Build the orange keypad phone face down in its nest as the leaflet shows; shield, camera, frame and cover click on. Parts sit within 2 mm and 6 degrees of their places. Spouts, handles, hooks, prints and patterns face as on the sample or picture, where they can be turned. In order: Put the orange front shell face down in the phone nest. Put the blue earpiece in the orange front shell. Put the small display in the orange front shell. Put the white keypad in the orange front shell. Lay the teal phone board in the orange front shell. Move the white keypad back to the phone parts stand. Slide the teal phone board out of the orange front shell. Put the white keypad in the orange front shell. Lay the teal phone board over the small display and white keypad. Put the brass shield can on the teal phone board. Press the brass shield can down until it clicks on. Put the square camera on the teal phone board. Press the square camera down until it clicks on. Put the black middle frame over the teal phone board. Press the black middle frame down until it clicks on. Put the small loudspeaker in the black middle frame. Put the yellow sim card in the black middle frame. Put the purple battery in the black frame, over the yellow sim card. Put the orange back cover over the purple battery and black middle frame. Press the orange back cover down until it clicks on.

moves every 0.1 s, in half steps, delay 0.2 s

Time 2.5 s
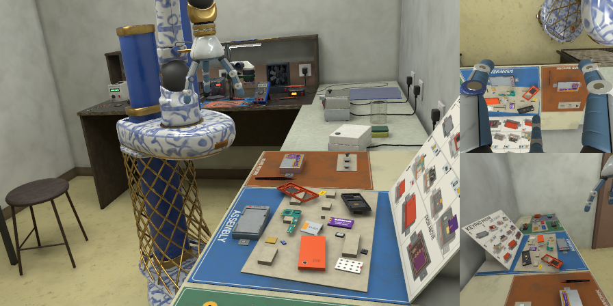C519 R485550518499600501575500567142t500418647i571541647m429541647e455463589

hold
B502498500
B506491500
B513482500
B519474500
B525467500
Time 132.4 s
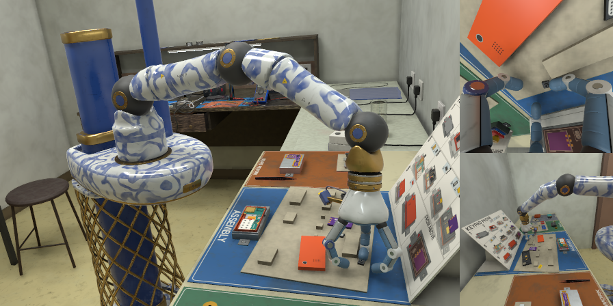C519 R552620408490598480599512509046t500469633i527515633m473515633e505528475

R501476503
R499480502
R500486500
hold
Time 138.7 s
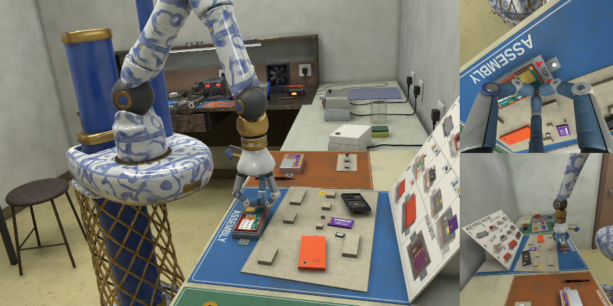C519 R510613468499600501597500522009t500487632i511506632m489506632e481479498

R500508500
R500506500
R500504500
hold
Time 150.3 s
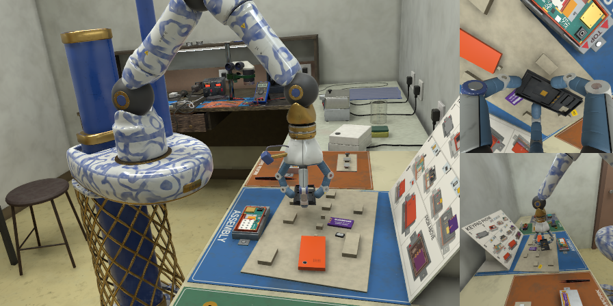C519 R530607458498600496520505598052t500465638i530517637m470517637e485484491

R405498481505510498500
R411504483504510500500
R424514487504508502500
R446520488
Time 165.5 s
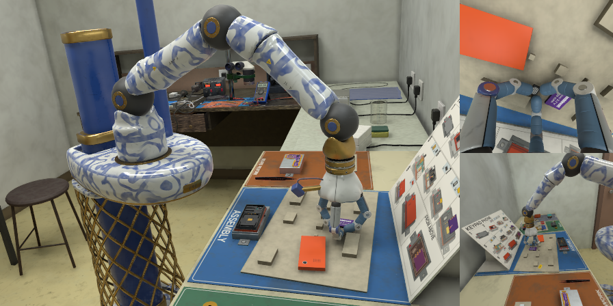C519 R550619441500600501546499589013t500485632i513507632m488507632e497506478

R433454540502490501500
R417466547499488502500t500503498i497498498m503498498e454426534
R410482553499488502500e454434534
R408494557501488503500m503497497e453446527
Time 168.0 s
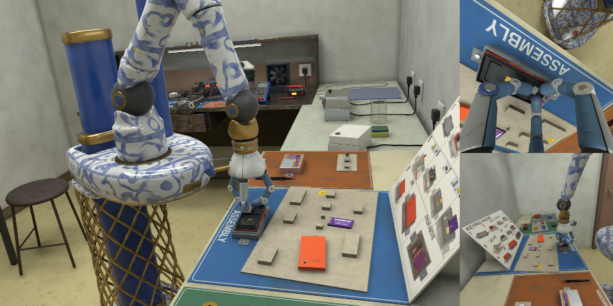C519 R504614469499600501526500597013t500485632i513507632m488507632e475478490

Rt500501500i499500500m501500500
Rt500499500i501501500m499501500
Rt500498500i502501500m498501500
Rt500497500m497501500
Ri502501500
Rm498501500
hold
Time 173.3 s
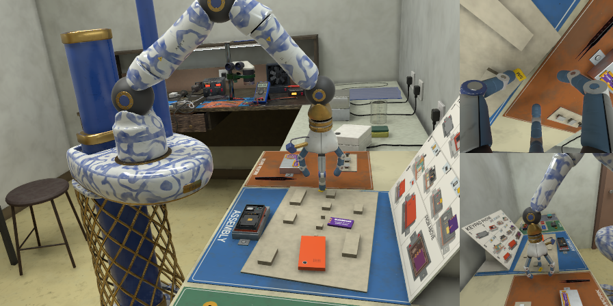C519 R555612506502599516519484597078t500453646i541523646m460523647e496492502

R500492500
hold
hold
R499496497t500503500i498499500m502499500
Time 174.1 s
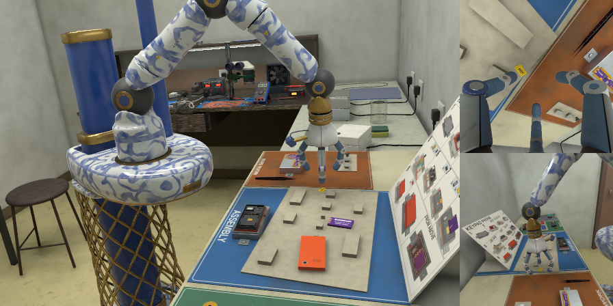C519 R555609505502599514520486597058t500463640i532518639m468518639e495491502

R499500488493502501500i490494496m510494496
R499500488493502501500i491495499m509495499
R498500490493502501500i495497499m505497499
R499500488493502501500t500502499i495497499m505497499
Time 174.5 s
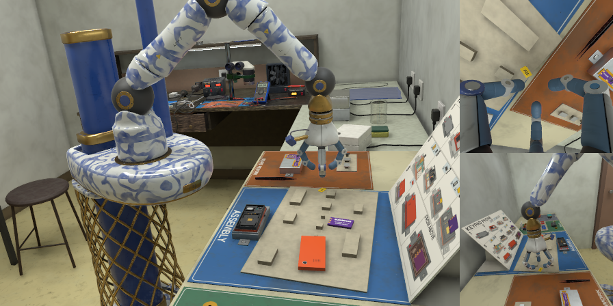C519 R555609503501600510521490597036t500473633i522513633m478513633e495490504

R499504488495502502500t500505500m503498500
R499512488495502502500t500507500
R499518488493502501500t500505500
R501522489494500499500t500500499m501500499
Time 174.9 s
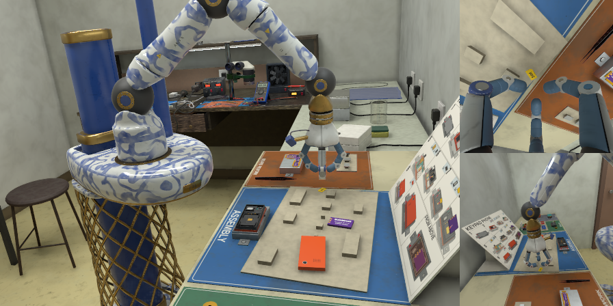C519 R555611500500600505523495597026t500477633i518510632m482510633e496491506

R500526491496500500500t500502498i495497498m505497497
R499522493496502500500t500502500i500500501m501500500
R500512496t500502500i498499499m503498499
Rt500501501i502501501m498501501
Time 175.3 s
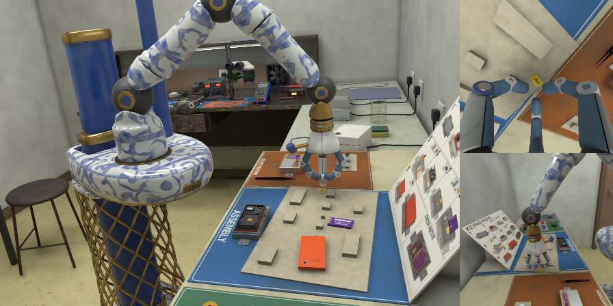C519 R555616498500600501524499597020t500480632i515509632m485509631e498494507

R498502499499500502500m498501501
R500500500
hold
hold
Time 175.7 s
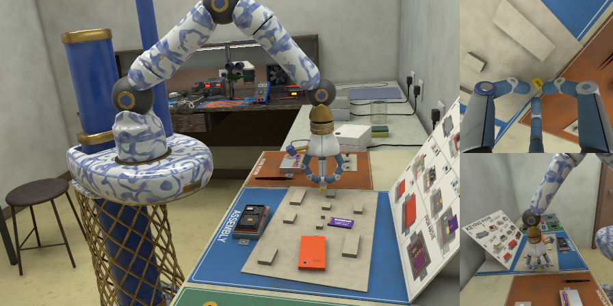C519 R555616498499600501524500597022t500481633i516509632m484509632e499494507

R498504499
R500510500
R501514498
R501516498
R498514499
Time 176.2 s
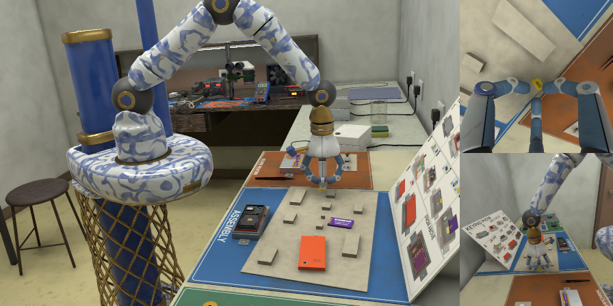C519 R555618497499600501524500597022t500481633i517509632m483510633e500496507

R500512500
R500508500
R500506500
hold
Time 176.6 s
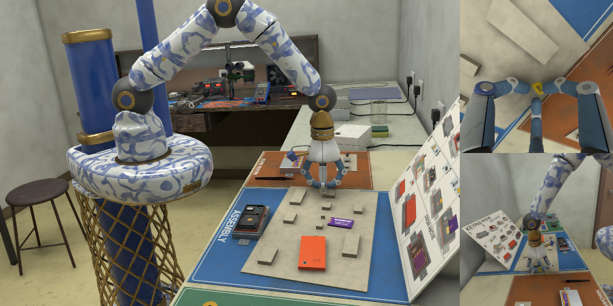C519 R555621497499600501524500597022t500481632i517509632m483510633e501497506

hold
Rt500503500i498499500m502499500
Rt500505500i496498500m504498500
hold
Rt500504500i496498500m504498500
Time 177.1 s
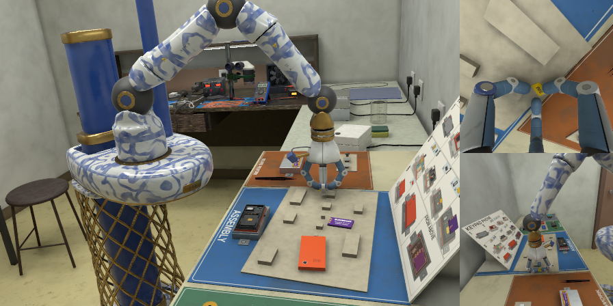C519 R555621497499600500524500597019t500483632i515509632m484509632e501497507

Rt500500499i499500499m501499499
hold
hold
R496492498e497494507
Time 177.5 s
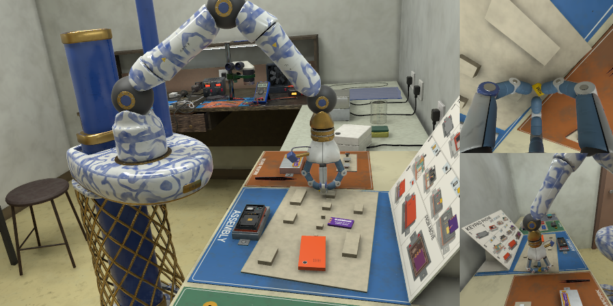C519 R555621497499600501524500597019t500483633i515509633m485509633e501497506

R492480494500498500500
R477462483500492500500
R460450466500488500500
R441454451500484500500
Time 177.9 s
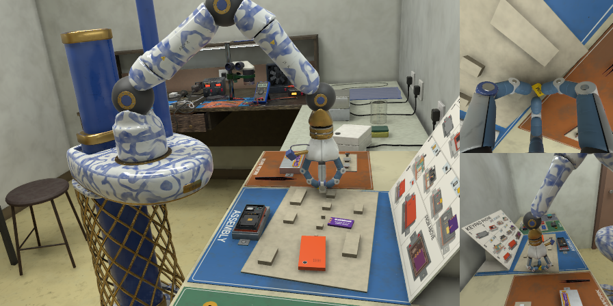C519 R552617496499600500521500598019t500483632i515509632m485509633e498494506

R427466438500480500500
R419484432500478500500
R419496432499478502500
R419500432499478502500i500499500
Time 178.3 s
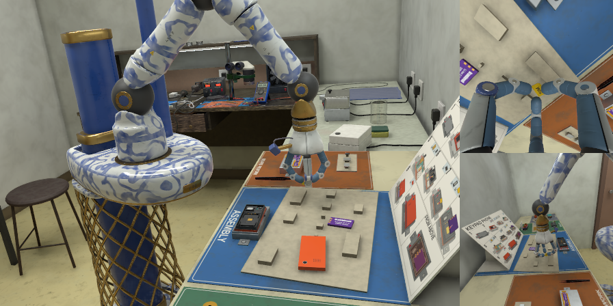C519 R537609483500600501507499600019t500483632i515509632m485509632e487484498

R418502434501478503500
R417504431499478502500e463486461
R419508432499478502500i499500500e464490464
R425510437500480500500e466496460
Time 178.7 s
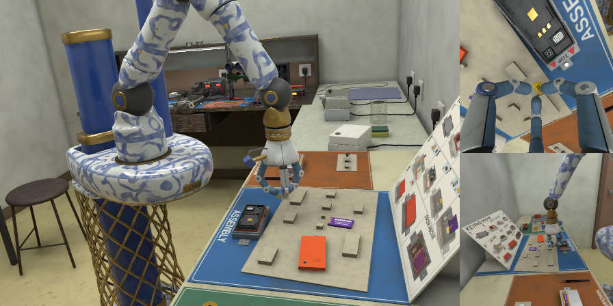C519 R520610468500600501490499599018t500483632i515508632m485508632e478480489

R434510443500482500500t500502500i498500500m501499500
R450508460499486502500t500504500i496498500m504498500
R470504475499492502500
R485502489t500504500i496497500m504498500
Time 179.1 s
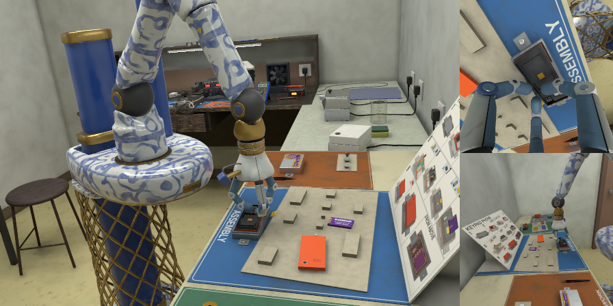C519 R505612456500600501477499597015t500485632i513508632m486508632e471479481

Rt500504500i496497500m504498500
Rt500504500i496498500m504498500
Rt500504500i496498500m504498500
Rt500504500i495498500m504498500
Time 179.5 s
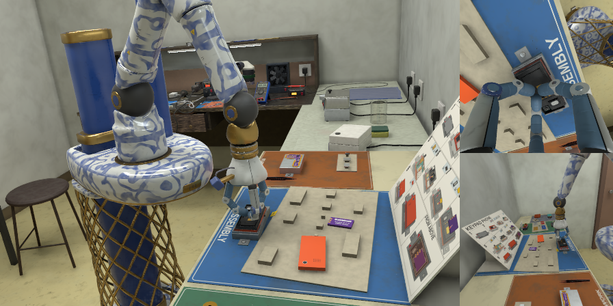C519 R503612455499600501475499597004t500490632i509505633m491505632e470479480

R500498500t500497500i503502500m497501500
R500492500t500490501i508505500m492504500
R500484500t500489500i510505499m491505500
R500482500
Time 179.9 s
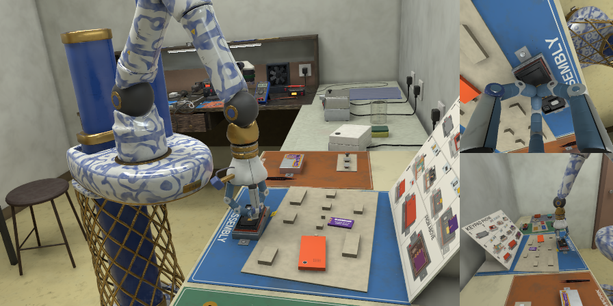C519 R503611455499600501475499597006t500488632i509506633m490505632e469479480

R500486500i504502500
hold
hold
hold
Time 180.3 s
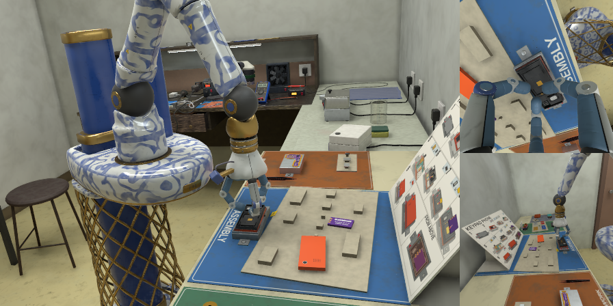C519 R503609455499600501475499597022t500480633i517509633m484509633e468477481

hold
R509494509500502500500
R522488519500506500500
R541490536500514500500
R560496552500518500500
R573500562500522500500
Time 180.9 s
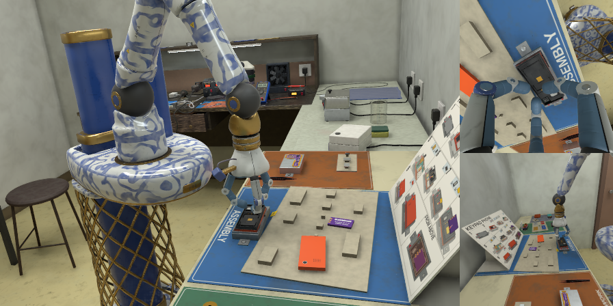C519 R507607458499600501479499598022t500480633i517509633m484509633e470477485

R577500566500524500500
R578500569501524498500
R578500569501524498500
R578500569500526500500e544520547
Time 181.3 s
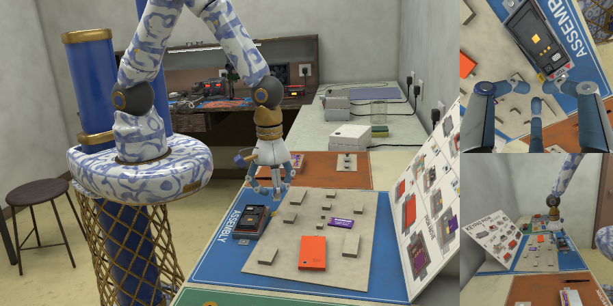C519 R523607471499600500496499600022t500480633i517509633m484509633e479479492

R576500568500526500500e544522549
R572500564501522498500e538522542
R564500556501520498500
R548500540501514498500
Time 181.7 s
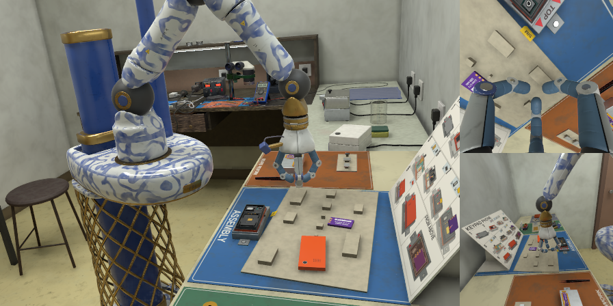C519 R540607486499600500515500599022t500480633i517509633m484509633e488484502

R530500525501508498500
R513498510
R503498503500502500500
hold
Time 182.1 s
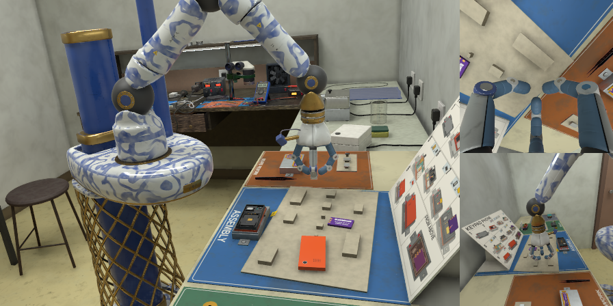C519 R549607494499600500524500597022t500480633i517509633m484509633e492487506

hold
R490492493503498499500t500498500i502501500m498502500
R475484486505498498500t500492500i507504500m493504500
R456484475510498498500t500487501i511507501m488507501
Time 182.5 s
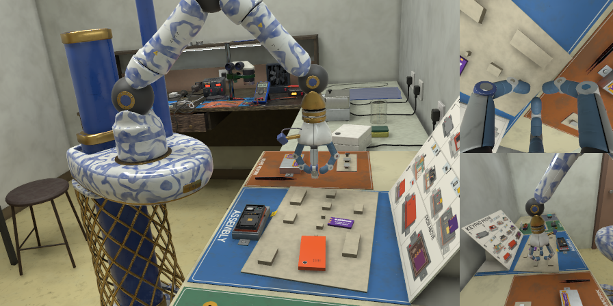C519 R549607494499600501525500597022t500480633i517509633m484509633e491486505

R439490465514498498500t500486506i514508506m486508506
R430500457517498497500t500491504m490506505
R423508456520498496500
R425524457520498496500i502501501
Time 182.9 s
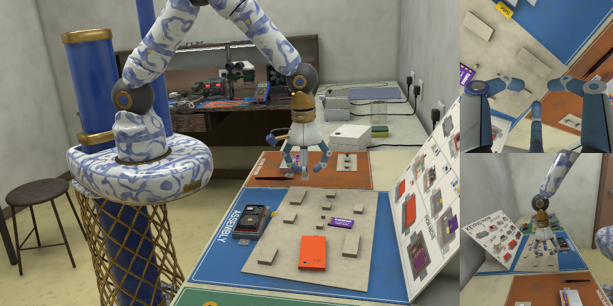C519 R536605487502599511523489597053t500466637i530517637m470517637e483481496

R432538460517498497500
R452536471512498499500
R470526484507498499500
R485514493t500499501
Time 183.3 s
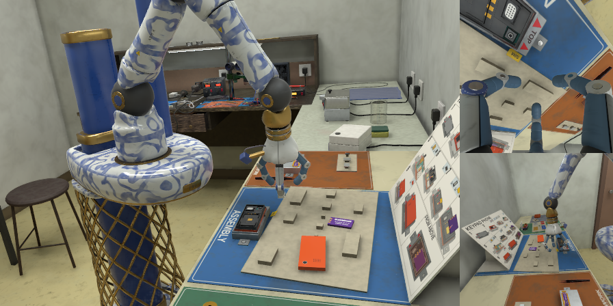C519 R523610480504597522521477595056t500465637i532518638m468518638e477482482

hold
Rt500499501
Rt500499501
hold
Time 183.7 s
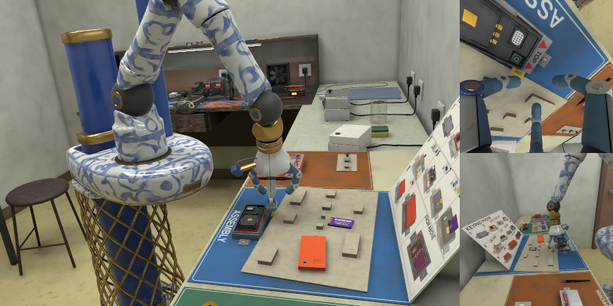C519 R520613479505597524520475595057t500463638i532518638m468518638e476483480

R500504500
R501510498
R501514498
R500512500
R500508500
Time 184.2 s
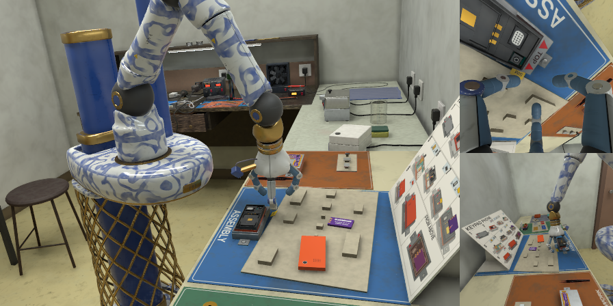C519 R521614479505597524520475595058t500463639i532518638m468518638e477484479

R500506500
R500504500
R500504500
R500504500
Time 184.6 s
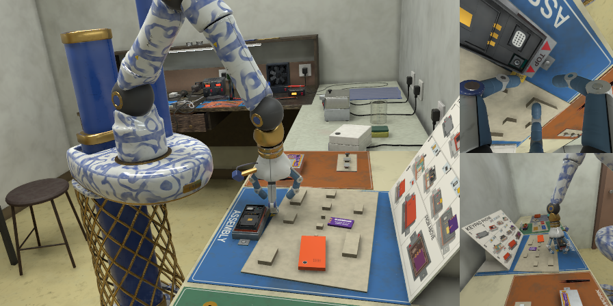C519 R521616479505597524520475595058t500463639i532518638m468518638e478485478

hold
R500502500
hold
R502502501
R505502503
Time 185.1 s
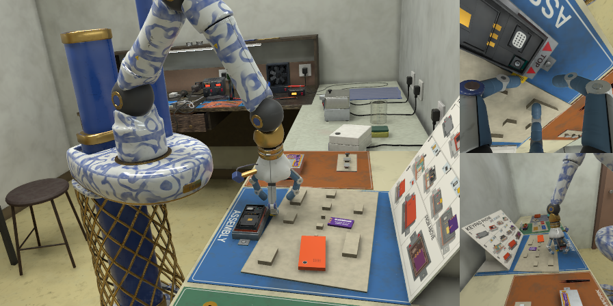C519 R521617478505597524520476595057t500464638i532518638m468518638e478485478

R508502502
R512502503t500498501
R512502503e512504508
R511502505e512504508
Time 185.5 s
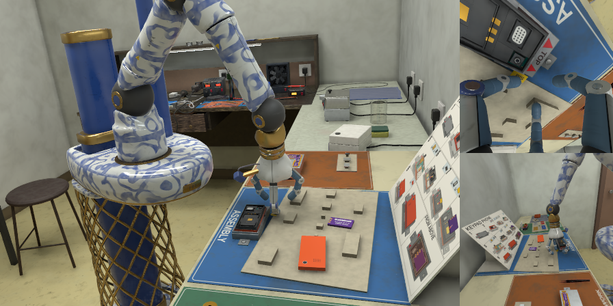C519 R523617479505597524520476595057t500464638i532518638m468518638e479486479

R509502504t500497501
hold
hold
Rt500497502
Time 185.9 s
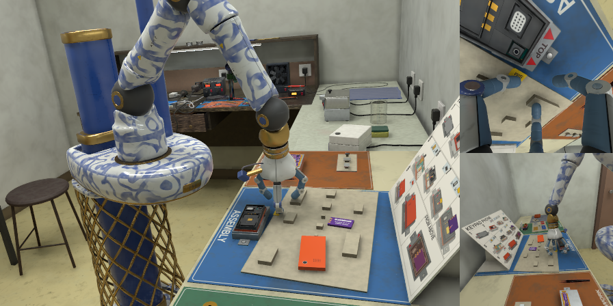C519 R524617479505597524520476595057t500464638i532518638m468518638e481486480

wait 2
R501498503t500496502
R501494503
R500488500t500497501
R500486500t500500499
R500490500t500502499
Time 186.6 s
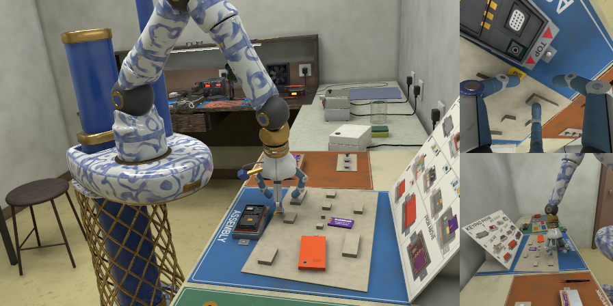C519 R524616480505597524520476595059t500460640i532518638m468518638e480485481

R500496500
Rt500502499
hold
R500498500t500499502i503502504m497502504
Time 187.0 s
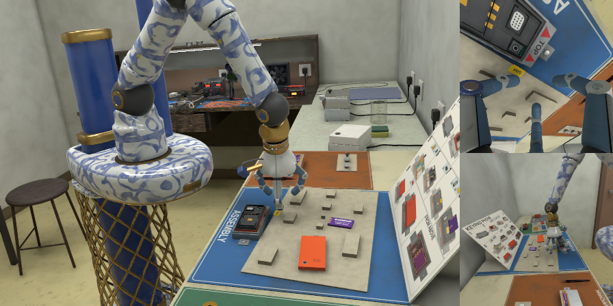C519 R524614480505597524520475595058t500463638i532518638m468518638e479484481

R500490500500502500500t500493508i507504508m492504508
R501484498499506502500t500492508i508505508m492505508
R500486496497520503500t500494505
R502490492494536504500
R502496490491548505500t500498500
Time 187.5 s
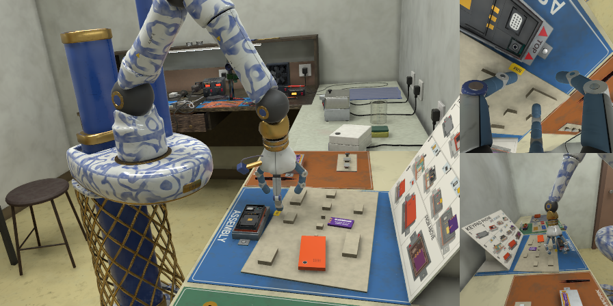C519 R524612479505597523527477593076t500455646i540523646m460523646e478483483

R504500486491554505500
R502500490493544501500
R501500494496528500500
R502500496497514501500
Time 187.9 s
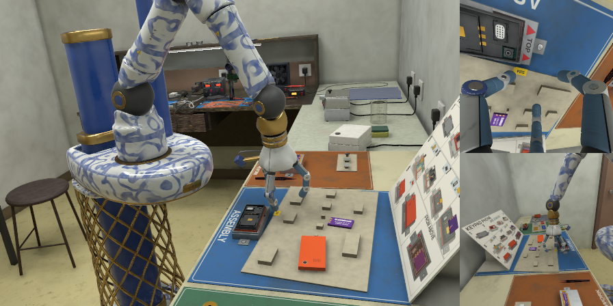C519 R525611476509599514559483579078t500453646i541524647m460524647e479481488

hold
hold
hold
R499506502
R499512502
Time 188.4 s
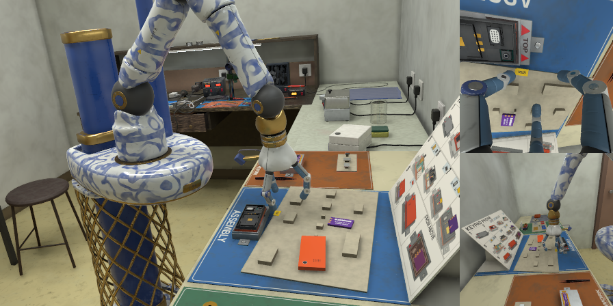C519 R525612476509599512564484575078t500453646i541524647m460524647e480481489

R500514500
R500512500
R500508500
R500506500
